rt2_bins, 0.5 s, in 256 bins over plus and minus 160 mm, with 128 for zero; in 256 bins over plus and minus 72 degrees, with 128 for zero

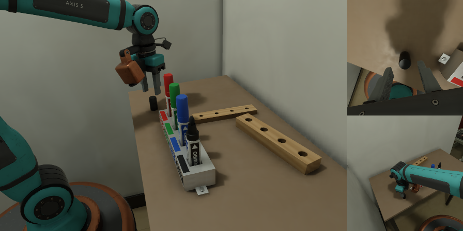R 463 82 76, 0 -1 -100, 50 -87 1, 46. Camera 266 -667 402, 29 82 -49, 92 -38 -9

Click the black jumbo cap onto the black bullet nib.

0 129 128 111 128 128 128 149
